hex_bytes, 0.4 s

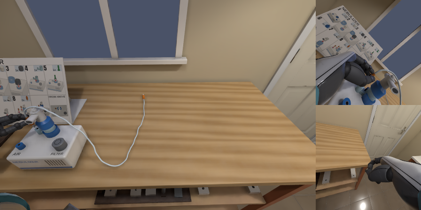R 529 354 28, -35 93 13, 62 12 77, 0, tips 33 78 94, 28 110 121, 5 40 64. L -447 340 310, 87 -1 50, 50 -1 -87, 5, tips 15 -35 124, 23 -54 125, 7 -57 125. Base. Head 24 41. Camera 496, 0 66 75, 100 0 0

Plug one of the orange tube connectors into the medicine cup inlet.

800800800800800800FFF8008008008008008008008008007F480A808800814806FFF800800800800800800800800800800800800800800
